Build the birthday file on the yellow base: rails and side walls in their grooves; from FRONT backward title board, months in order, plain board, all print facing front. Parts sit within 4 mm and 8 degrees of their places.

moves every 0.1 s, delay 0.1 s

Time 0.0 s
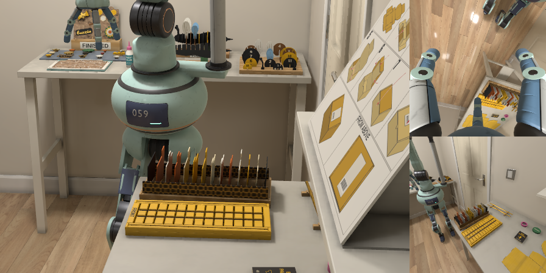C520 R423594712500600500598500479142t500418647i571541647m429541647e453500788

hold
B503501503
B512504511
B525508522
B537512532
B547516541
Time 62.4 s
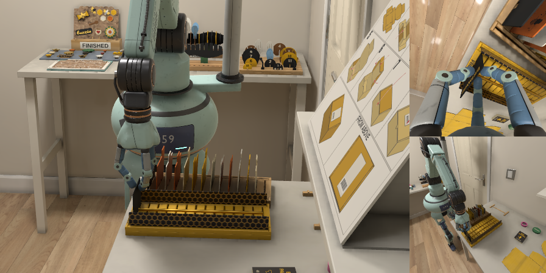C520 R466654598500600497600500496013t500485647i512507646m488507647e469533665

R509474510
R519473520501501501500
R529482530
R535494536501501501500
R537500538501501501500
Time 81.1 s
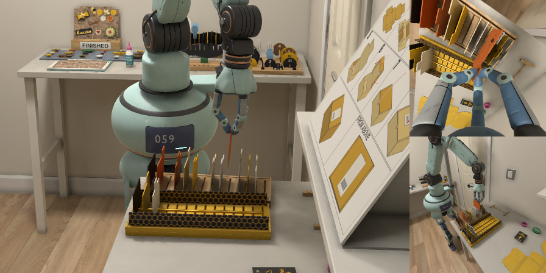C520 R518625619495600500599504491000t500491646i506504646m495504646e491517686

R464485465501499499500
R462495463500499499500
R461499462499499499500
R460500463499498499500
R460504463500498499500
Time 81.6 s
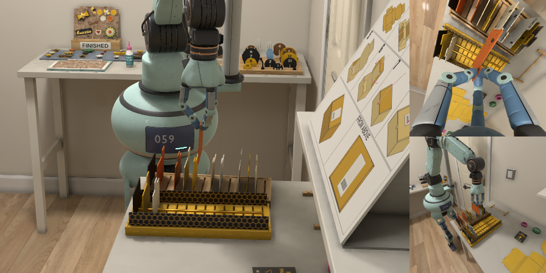C520 R499619599498600500600502493000t500491646i506504646m495504646e484521679

R462511465500499499500
R468523469499499499500
R477535477
R486537487
R494530495
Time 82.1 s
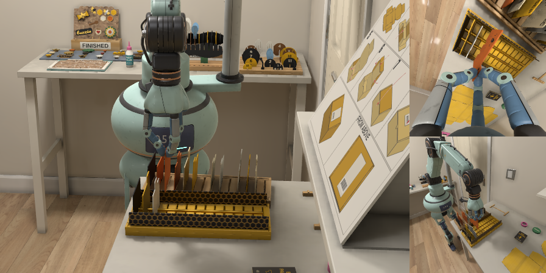C520 R482631583500600500600500495000t500491646i506504646m495504646e477534665

R499518499
R500508500
hold
hold
hold
R500506500501500498500
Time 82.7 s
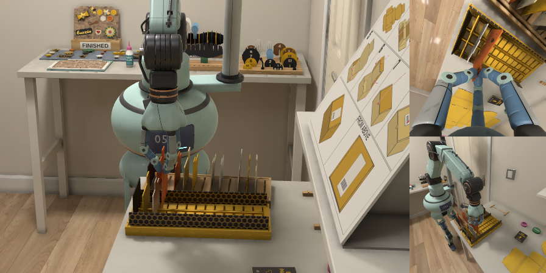C520 R482638582500600499600500495000t500491646i506504646m495504646e477538662

R500514500
R500519500501500498500
R501520500
R500516500
R500511500
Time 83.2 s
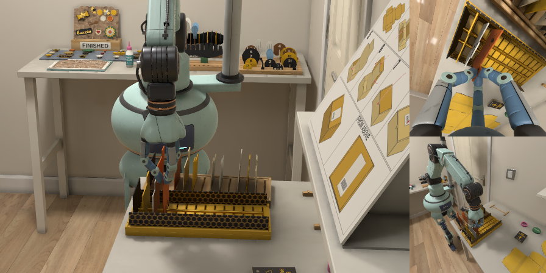C520 R482645582502600501600498495000t500491646i506504646m495504646e476542659

R500509500
R500507500
R500504500
hold
hold
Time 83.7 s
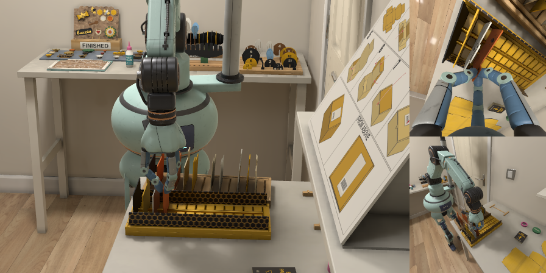C520 R482650582502600501600498495000t500491646i506504646m495504646e476544658

Rt500508496i491494494m509494494
Rt500501500i499500500m501500500
Rt500498500i502501500m498501500
Rt500496500i503502500m497502500
Rt500496499i504501499m497501499
hold
Rt500499500i503501500m496501500
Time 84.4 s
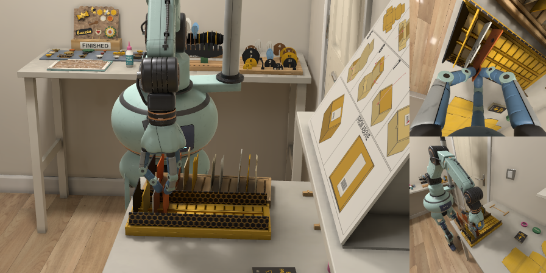C520 R482650582502600501600498495007t500487646i509506646m492506646e476544658

Rt500499501i502501501
R500495500i502501501m497501501
R500486500
R502481509500500501500
R506485527500501501500m499500500
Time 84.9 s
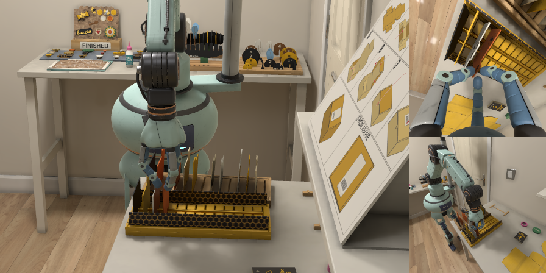C520 R482646583502600501600498495013t500485647i512507646m488507646e476542659

R510490542500501502500
R512496550500501502500
R513499552501501502500
R512500552501501502500
R512500553501501502500
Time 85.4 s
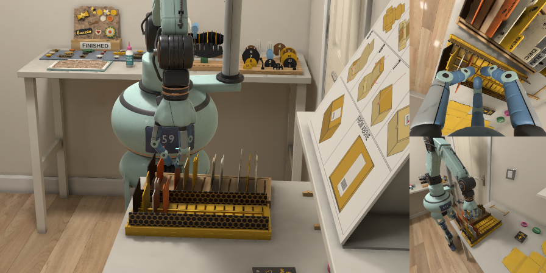C520 R487642607499600500600501493013t500485647i512507646m487507646e479526672

R512500553500501502500
R513500552500501502500
R512500550501501502500
R510502543501501502500
R507503530
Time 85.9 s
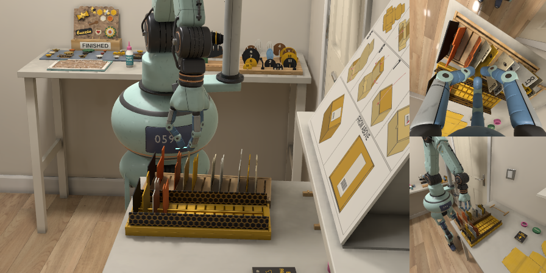C520 R493642635495600500600505491013t500485647i512507646m487507646e482514689

R504503516
hold
hold
R500500500
hold
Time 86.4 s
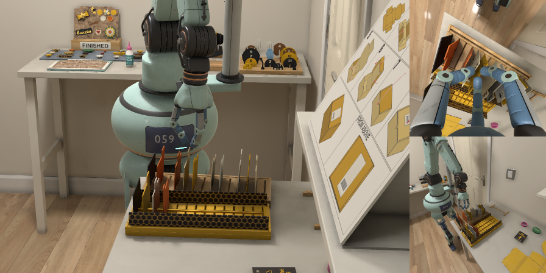C520 R494643641494600500599506491013t500485647i512507646m487507646e482511692

R500504500
R499509500500501500500
R498513500
R499513500
R499509500
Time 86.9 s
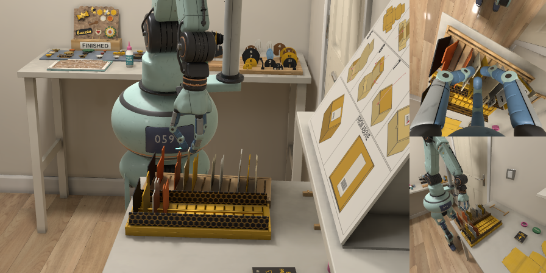C520 R494648641494600500599506490013t500485647i512507646m487507646e483514689

R500504500
R500501500
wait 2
Rt500505500i496498500m504498500
hold
Rt500505500i496498500m504498500
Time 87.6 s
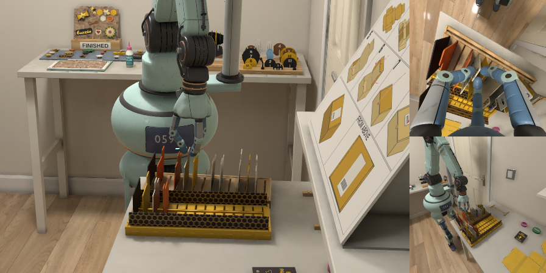C520 R494649641494600500599506490012t500486647i512507646m488507646e483514688

Rt500505500i496497500m504497500
Rt500500499i496497500m505497500
Ri500499500
Rt500505497i496497497m504497497
Rt500513495i489493493m510494493
